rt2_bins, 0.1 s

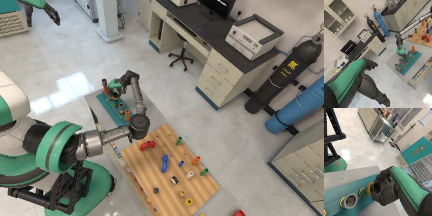R 496 -185 168, 2 2 -100, -7 100 2, 27, tips 16 25 124, 23 66 125, 6 67 125, -10 43 56, -22 42 51. L 480 133 565, 0 0 -100, -62 78 0, 96, tips 15 12 123, 21 -106 124, 4 -106 125, -13 -107 122, -28 -104 102. Base. Camera -155 -541 1111, 57 4 -82, 27 -95 15

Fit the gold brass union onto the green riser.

0 128 128 129 128 128 128 186 127 118 130 129 134 129 128 132 129 128 128 128 128 128 128 128 128 128 128 128 128 0 128 128 128 128 128 128 128 128 128 128 128 128 128 128 128 128 128 128
